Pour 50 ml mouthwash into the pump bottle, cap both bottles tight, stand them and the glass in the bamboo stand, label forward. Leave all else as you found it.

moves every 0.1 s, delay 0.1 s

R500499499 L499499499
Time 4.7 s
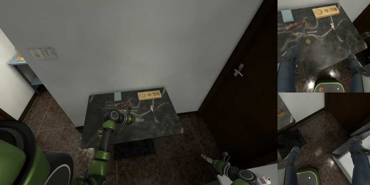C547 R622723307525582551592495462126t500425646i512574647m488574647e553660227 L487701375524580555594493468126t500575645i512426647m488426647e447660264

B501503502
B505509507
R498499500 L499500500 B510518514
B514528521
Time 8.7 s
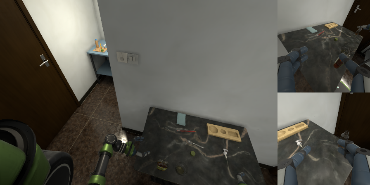C547 R663723278575547546554494416071t500457646i512544647m488544647e552660226 L506709327583545533541490410083t500550646i512450647m488450647e445659243

R545498465509521490500 L520510445511526486500t500506500i500497500m500497500
R532498474506515493500t500493500 L514507459508519490500
R518499485504509496500 L507504477504511494500
hold
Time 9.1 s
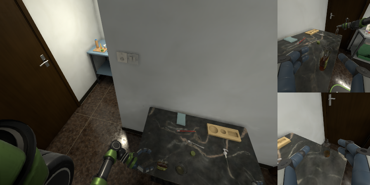C547 R680722264591532528530499404075t500453646i512546647m488546647e560660227 L514713305596525508508499400079t500549646i512452647m488452647e443659244

R501499498 L500500497
hold
hold
hold
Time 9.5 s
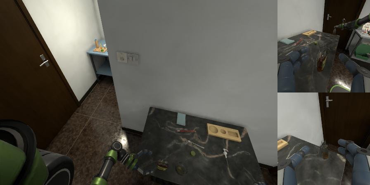C547 R681722263592531526527500404076t500453645i512546647m488546647e562660227 L515713304597524505506500400081t500550646i512452647m488452647e443659244

hold
R499499500
R498498500
hold
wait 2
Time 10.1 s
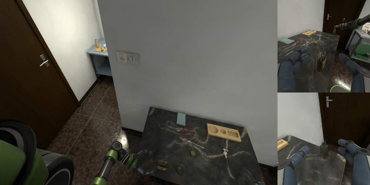C547 R681722263592531526527500404076t500453645i512546647m488546647e562660227 L515713304597524505506499400081t500550646i512452647m488452647e443659244

L499500499
R500504499e500505500 L499505499e500505500
R500512499e500513500 L499513499e500513500
R499522499e501521500 L499522500e500521501
R499528500e502525500 L500528500e500525502
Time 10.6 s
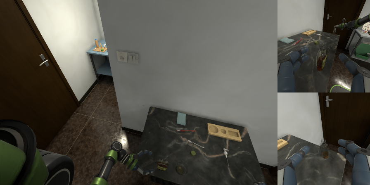C547 R681722263592531526527500404076t500453645i512546647m488546647e562659227 L515713304597524505506499400081t500550646i512452647m488452647e443658244

R499530500e503526500 L500530500e500526502
R500527500e502526500 L499528499e500526501
R500521499e497526500 L499522499e500526498
R499512499e496520500 Le499519497
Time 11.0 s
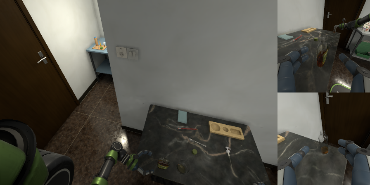C547 R681723263592531526527500404076t500453645i512546647m488546647e563658227 L515714304597524505506499400081t500550646i512452647m488452647e443658245

hold
L499500499
hold
hold
hold
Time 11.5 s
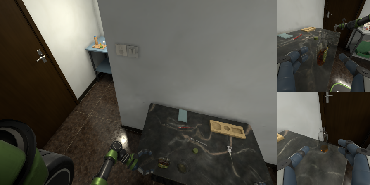C547 R681722263592531526527500404076t500453645i512546647m488546647e561660227 L515713304597524505506499400081t500550646i512452647m488452647e443659244

R505502502t500505500i500496500m500496500 L508503501501504500500t500496500i500505500m500505500
R512505504 L517507502501508500500
R522510507t500505500i500495500m500495500 L529511505501513500500t500496500
R530514509t500505500i500495500m500495500 L538514506500516501500t500496500i500505500m500505500
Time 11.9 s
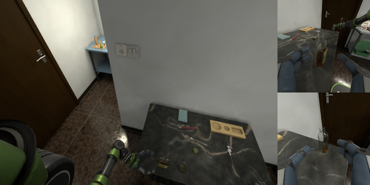C547 R683723264592531526527500404071t500456645i512543647m488543647e564659227 L518714304597524502502500400075t500547646i512455647m488455647e443660247

R532516510499500501500t500505500i500495500m500495500 L542515507500517501500t500495500i500505500m500505500
R530515509t500505500i500495500m500495500 L541514505500515501500i500505500m500505500
R521510507t500505500i500495500m500495500 L530510503500510500500t500495500i500505500m500505500
R512505503t500505500i500495500m500495500 L519506501t500495500i500505500m500505500
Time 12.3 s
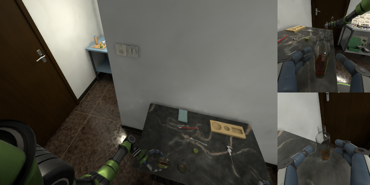C547 R694729267591531526527500404058t500462645i512537647m488537647e580655229 L532719305595524482481500402064t500542646i512461647m488461647e449660265

R504501501t500505500i500495500m500495500 L507503500t500495500i500505500m500505500
Rt500505500i500495500m500495500 Lt500495500i500505500m500505500
Rt500505500i500494500m500494500 Lt500495500i500505500m500505500
Rt500505500i500494500m500494500 Lt500495500i500505500m500505500
